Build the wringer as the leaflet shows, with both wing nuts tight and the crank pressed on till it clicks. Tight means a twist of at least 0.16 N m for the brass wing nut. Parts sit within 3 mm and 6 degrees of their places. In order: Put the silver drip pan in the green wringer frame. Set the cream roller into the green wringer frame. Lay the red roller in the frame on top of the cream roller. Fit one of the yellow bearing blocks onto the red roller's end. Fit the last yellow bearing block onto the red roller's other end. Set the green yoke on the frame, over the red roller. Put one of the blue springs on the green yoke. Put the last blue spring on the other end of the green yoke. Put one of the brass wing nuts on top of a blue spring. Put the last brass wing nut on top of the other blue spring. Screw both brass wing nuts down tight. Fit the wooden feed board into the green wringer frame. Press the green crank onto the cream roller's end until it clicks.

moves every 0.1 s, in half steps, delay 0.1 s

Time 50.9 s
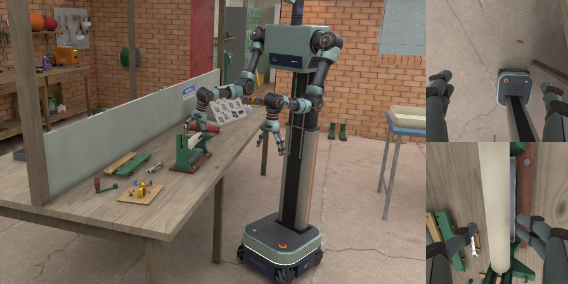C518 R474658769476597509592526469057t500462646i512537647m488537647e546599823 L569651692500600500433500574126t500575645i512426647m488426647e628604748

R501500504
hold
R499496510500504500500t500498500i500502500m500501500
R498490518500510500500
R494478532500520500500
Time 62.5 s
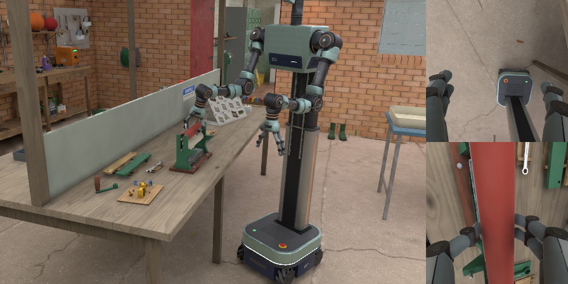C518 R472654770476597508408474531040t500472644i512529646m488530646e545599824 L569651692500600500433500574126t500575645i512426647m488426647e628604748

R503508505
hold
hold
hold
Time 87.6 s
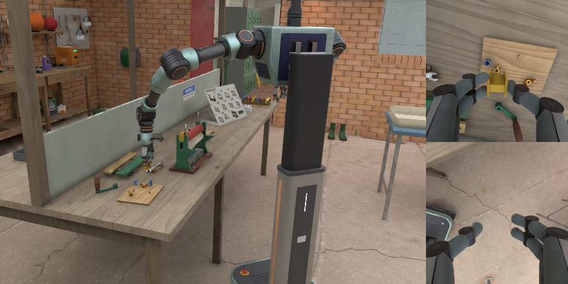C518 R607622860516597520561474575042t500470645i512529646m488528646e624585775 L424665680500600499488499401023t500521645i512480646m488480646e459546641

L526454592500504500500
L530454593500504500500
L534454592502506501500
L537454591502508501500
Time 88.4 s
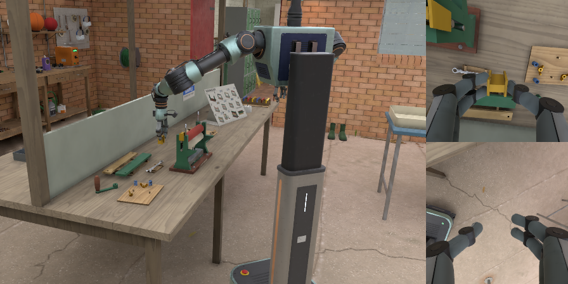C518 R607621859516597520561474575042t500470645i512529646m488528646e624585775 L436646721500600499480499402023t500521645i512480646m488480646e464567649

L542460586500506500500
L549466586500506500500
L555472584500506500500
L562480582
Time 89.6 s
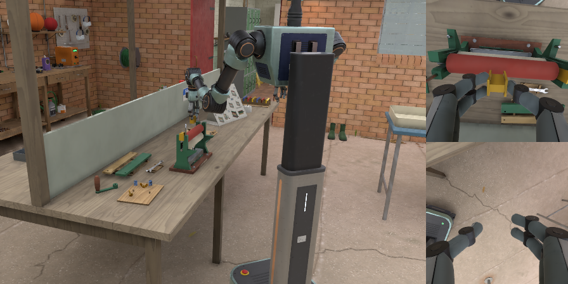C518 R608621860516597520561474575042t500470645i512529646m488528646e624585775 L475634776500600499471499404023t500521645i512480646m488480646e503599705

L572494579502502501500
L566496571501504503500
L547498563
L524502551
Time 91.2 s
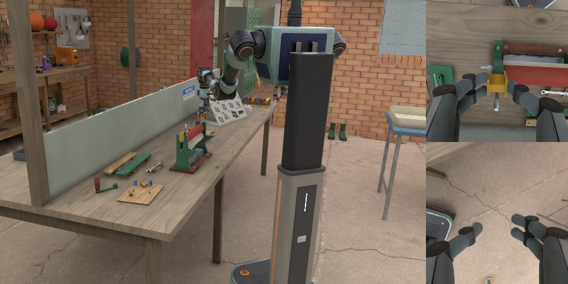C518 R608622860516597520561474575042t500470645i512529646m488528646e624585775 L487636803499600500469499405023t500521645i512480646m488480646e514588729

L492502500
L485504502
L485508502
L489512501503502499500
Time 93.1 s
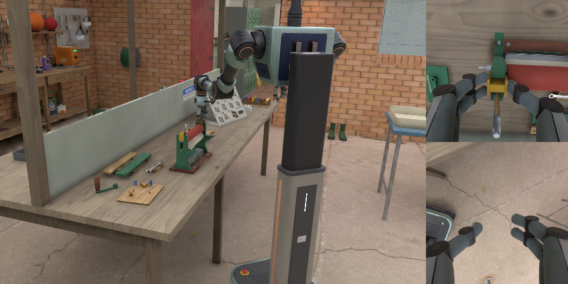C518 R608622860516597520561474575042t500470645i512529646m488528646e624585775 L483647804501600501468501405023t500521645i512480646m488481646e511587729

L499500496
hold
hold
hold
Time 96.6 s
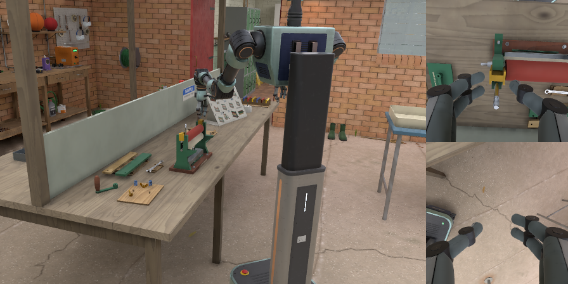C518 R608622860516597520561474575042t500470645i512529646m488528646e624585775 L483637804501600501468501405036t500527646i512474646m488474646e511587729

L468440473502490501500t500510500i500490500m500490500
L450452459502482501500t500516500i500484500m500484500
L436466444500476500500
L426476435500472500500i500492500m500492500
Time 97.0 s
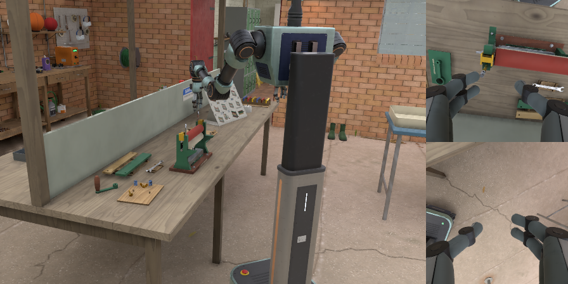C518 R608622860516597520561474575042t500470645i512529646m488528646e624585775 L475625797500600502479502402058t500538646i512463647m488463647e506588726

L429492425500468500500
L435504419500466500500
L446518412501464498500
L455528409501462498500
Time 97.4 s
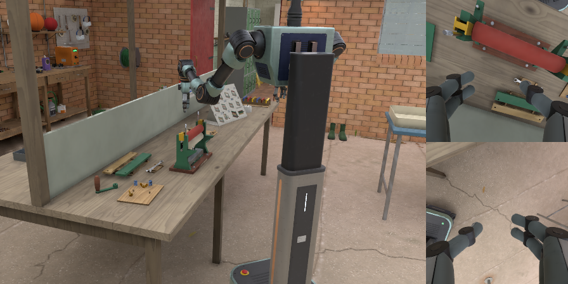C518 R608622860516597520561474575042t500470645i512529646m488528646e624585775 L460625781500600502503502400067t500543646i512459647m488459647e493591713

L459534403498460499500
L461536404498460499500
L463536405498462499500
L461538404498462499500
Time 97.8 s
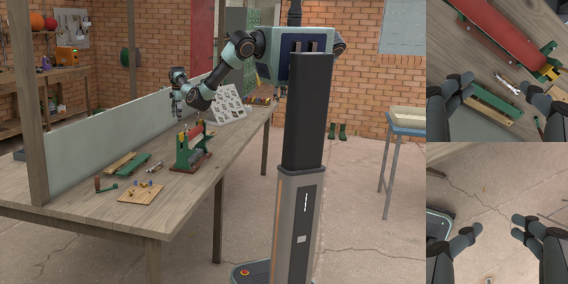C518 R608621859516597520561474575042t500470645i512529646m488528646e624585775 L450633761500600501532501405067t500543646i512459647m488459647e483593691

L461538404499460497500
L463536405501460498500
L463536405500460500500
L463536403500460500500
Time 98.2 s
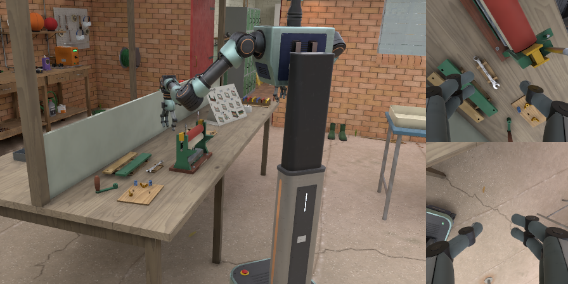C518 R608621859516597520561474575042t500470645i512529646m488528646e624585775 L442641740500600501559500419067t500543646i512459647m488459647e473586668

L463536403500460500500
L463536403500460500500
L467538404500460500500
L471538405500460500500
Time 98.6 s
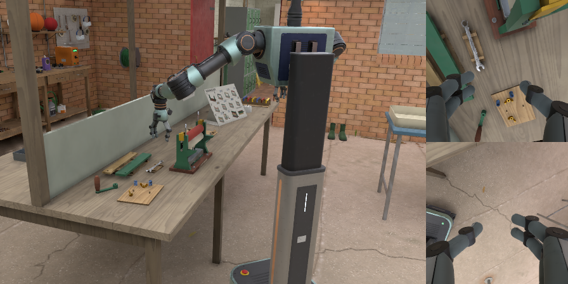C518 R608621859516597520561474575042t500470645i512529646m488528646e624585775 L434649721500600501578500438067t500543646i512459647m488459647e466570650

L475540404500458500500
L480544402500456500500
L484546403500454500500
L487546402500454500500
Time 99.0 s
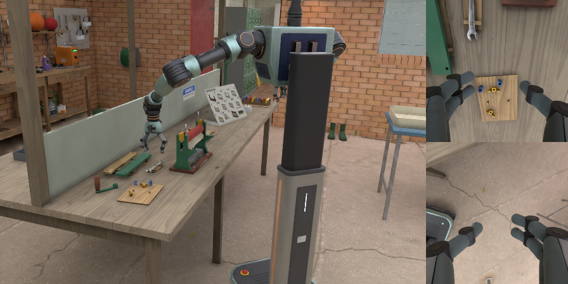C518 R607621859516597520561474575042t500470645i512529646m488528646e624585775 L428660698500600501595500470067t500543646i512459647m488459647e462557642

L487548402500454500500
L487548402499456502500
L488546404499456502500
L489542408500458500500
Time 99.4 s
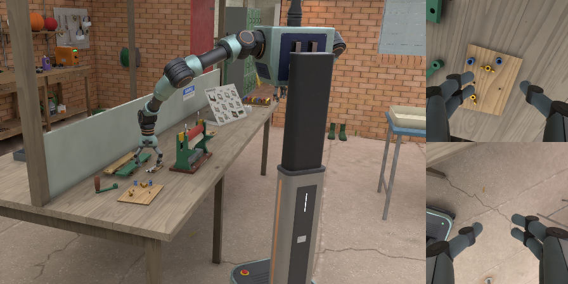C518 R607621859516597520561474575042t500470645i512529646m488528646e624585775 L424671676500600501600500505067t500543646i512459647m488459647e464556638

L493534429500466500500
L495522455500478500500
L500510475499488502500
hold
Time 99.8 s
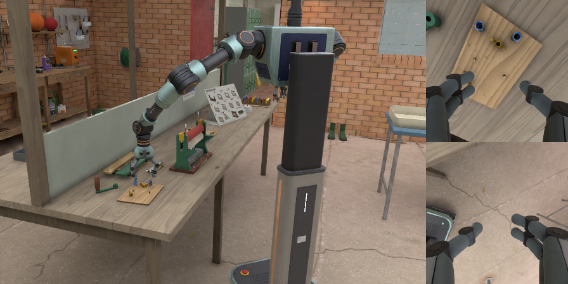C518 R608621859516597520561474575042t500470645i512529646m488528646e624585775 L422678663500600501597499526067t500543646i512459647m488459647e469561635

L503498499
hold
hold
B500502495
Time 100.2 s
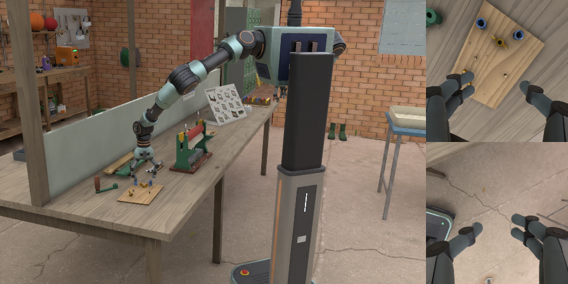C518 R608621859516597520561474575042t500470645i512529646m488528646e624585775 L422678663500600501596500528067t500543646i512459647m488459647e469562634

B499509484
B498517470
B498525457
B498531446
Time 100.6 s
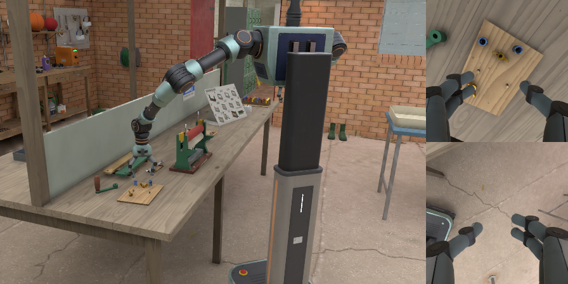C518 R615622856517597519566474571042t500470645i512529646m488528646e625585772 L417678671499600501598501521067t500543646i512459647m488459647e464562638

B498536437
B498539430
B498540428
B498540429
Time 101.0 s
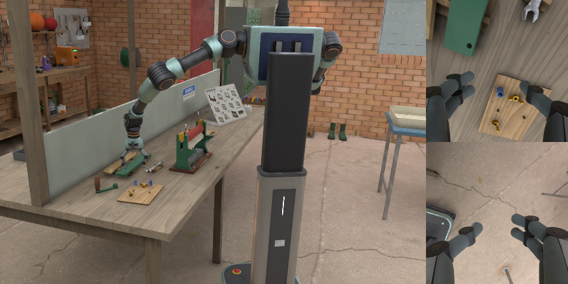C518 R633621841521597515579474556042t500470645i512529646m488528646e627585758 L403679699500600501600500502067t500543646i512459647m488459647e444562657

L504496499500500500500 B498539430
B498535437
B498530444
B499526455
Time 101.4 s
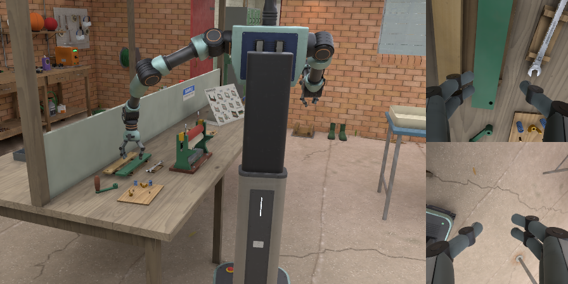C518 R648621826523597511587474541042t500470645i512529646m488528646e627585742 L396678727500600501599500484067t500543646i512459647m488459647e427562681

B500520468
B501512482
hold
hold
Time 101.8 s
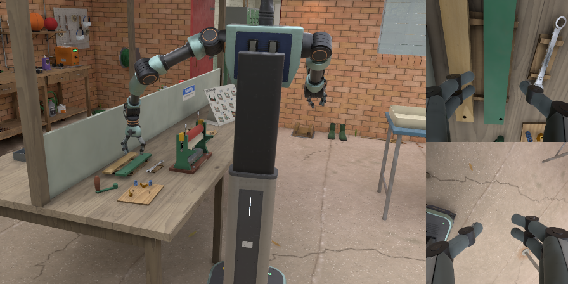C518 R656621814524597509591474532042t500470645i512529646m488528646e625584736 L395677742500600501596500473067t500543646i512459647m488459647e421564696

hold
hold
hold
hold
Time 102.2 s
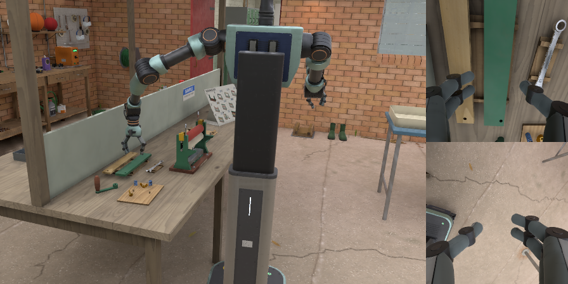C518 R656621815524597509591474532042t500470645i512529646m488528646e624584736 L395677743500600501596500473067t500543646i512459647m488459647e421564696

hold
hold
hold
L496504505
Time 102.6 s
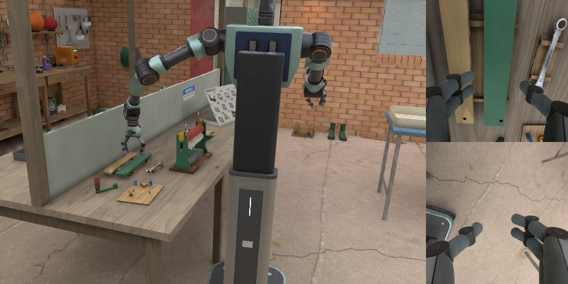C518 R655621815524597509591474532042t500470645i512529646m488528646e624584736 L395678743500600501596500474067t500543646i512459647m488459647e421564696

R499502502 L497516503
L496544505
L496560507498500499500
L496558507
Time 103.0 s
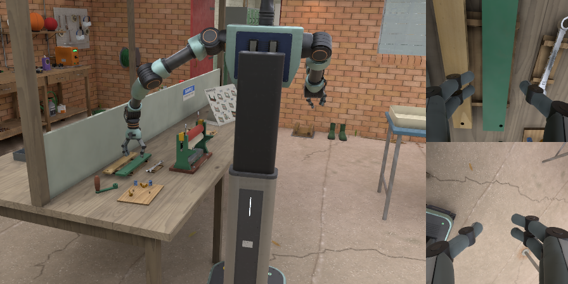C518 R655621815524597509591474532042t500470645i512529646m488528646e624584736 L395683743501600501596500474067t500543646i512459647m488459647e424569696

L494548506
L494540505
L497530503
L497524501
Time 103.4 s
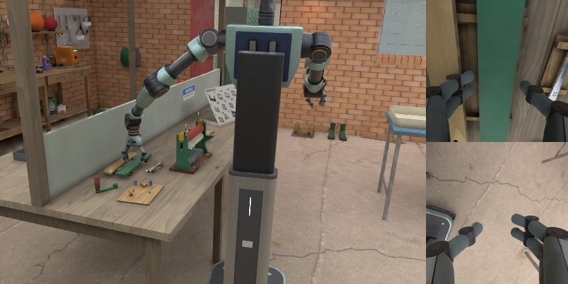C518 R655621815524597509591474532042t500470645i512529646m488528646e624584736 L395692744501600500596499473067t500543646i512459647m488459647e431580701

L495516503
hold
hold
Lt500497500i500503500m500503500
R499502504 Lt500488500i500512500m500512500
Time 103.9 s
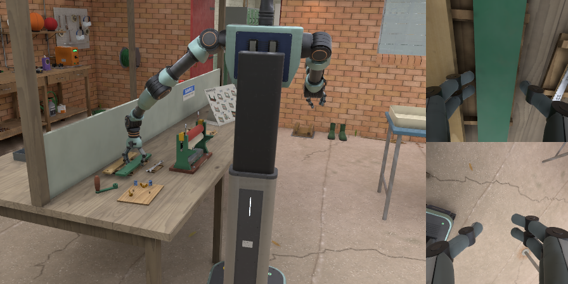C518 R655621815524597509591474532042t500470645i512529646m488528646e624584736 L395693744500600500596500473067t500543646i512459647m488459647e433582703

Lt500493499i500505499m500505499
Lt500498500i500502500m500502500
Lt500496499i500503499m500503499
Lt500482496i500513498m500513498
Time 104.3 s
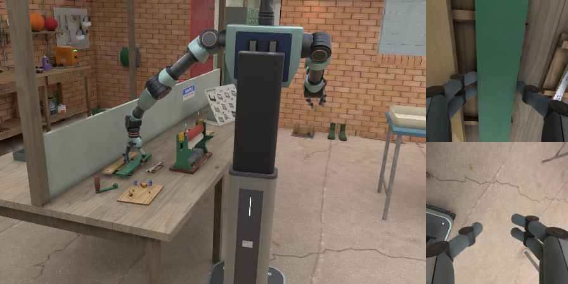C518 R655621815524597509591474532042t500470645i512529646m488528646e624584736 L395693744500600500596500473055t500537646i512464646m488464646e433582703

Lt500471491i500522495m500522495
Lt500467488i500526493m500526493
Li500527493m500527493
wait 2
Lt500468488i500526493
hold
L492508506
L491510510
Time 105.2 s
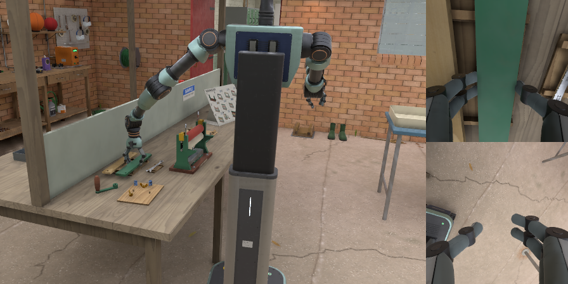C518 R655621815524597509591474532042t500470645i512529646m488528646e624584736 L395693744500600500596500473049t500533645i512466646m488466646e433582703

hold
hold
hold
L492502506
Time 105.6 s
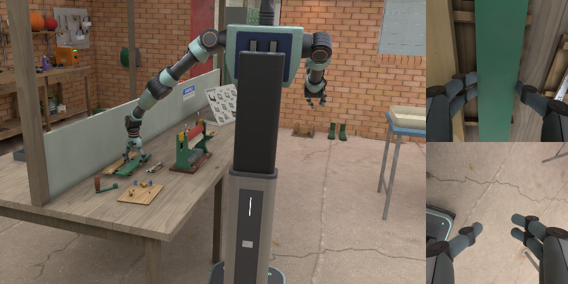C518 R655621815524597509591474532042t500470645i512529646m488528646e624584736 L395694744500600500596500473049t500533645i512467646m488467646e434583704

L492490506
L494468506
L496448507
L508440521
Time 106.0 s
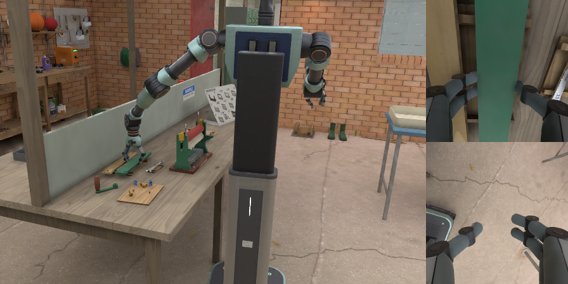C518 R655621815524597509591474532042t500470645i512529646m488528646e624584736 L394690745500600500596500474049t500533645i512466646m488466646e431580701

L519446541
L526460565
L526472577
L522482572
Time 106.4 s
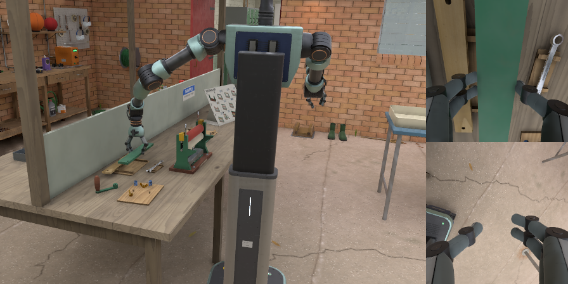C518 R655621814524597509591474532042t500470645i512529646m488528646e624584736 L397679750500600500596500473049t500533645i512467646m488466646e425571700

L514490550
L504496526
L499500510
hold
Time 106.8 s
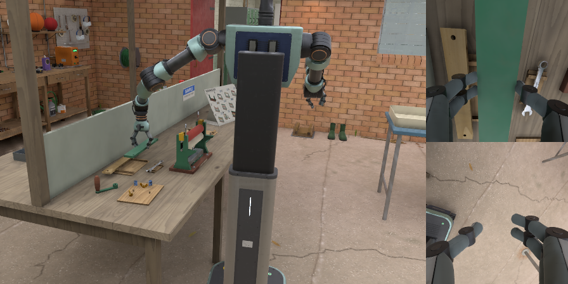C518 R655621815524597509591474532042t500470645i512529646m488528646e624584736 L403675763500600500596500473049t500533645i512467646m488466646e426573704

hold
hold
hold
hold
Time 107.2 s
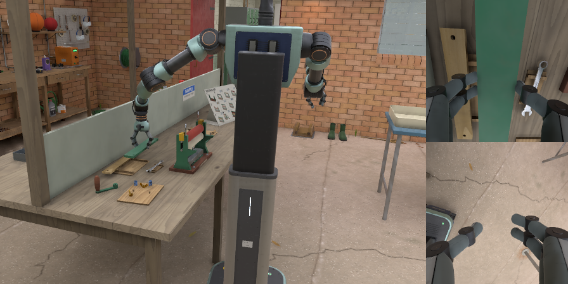C518 R655621815524597509591474532042t500470645i512529646m488528646e624584736 L403675763500600500596500473049t500533645i512467646m488466646e426573704

L496502505
hold
L496502505
hold
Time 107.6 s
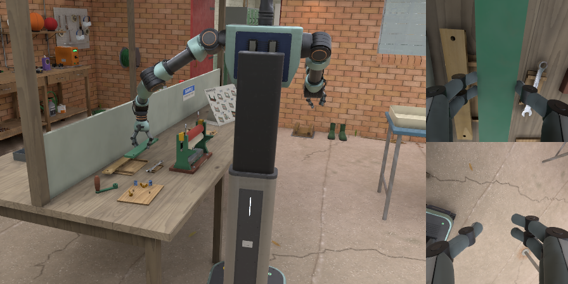C518 R655621815524597509591474532042t500470645i512529646m488528646e624584736 L403676763500600500596500473049t500533645i512467646m488466646e426574704

hold
B497498501
B490494503
B479488507
B468481510
